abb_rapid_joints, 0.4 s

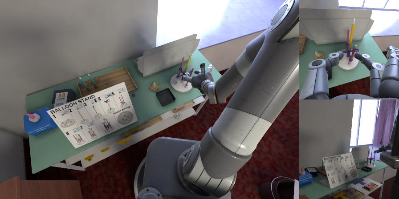R joints 23 34 7 140 -17 -60 103, 602 -24 242, 82 24 -52, 31 -95 5, 32, tips 0 -29 176, 30 112 167, 0 26 178, -30 114 165. Torso joints 866. Camera 5 165 938, 48 6 -87, 12 -99 0
MoveAbsJ [23.0,33.6,7.3,140.3,-17.5,-59.6,102.6], vmax, fine, tool0;
g_MoveTo 31.7;
Set_thumb [0.0,-28.9,175.6];
Set_index [30.3,112.3,166.6];
Set_middle [0.0,26.1,177.9];
Set_ring [-30.3,113.6,165.5];
Set_torso [866.3];

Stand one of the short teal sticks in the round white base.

MoveAbsJ [25.4,33.4,7.9,142.1,-37.2,-60.8,104.7], vmax, fine, tool0;
g_MoveTo 33.2;
Set_thumb [0.0,-29.3,175.9];
Set_index [30.3,124.5,157.4];
Set_middle [0.0,26.7,177.7];
Set_ring [-30.3,124.2,157.4];
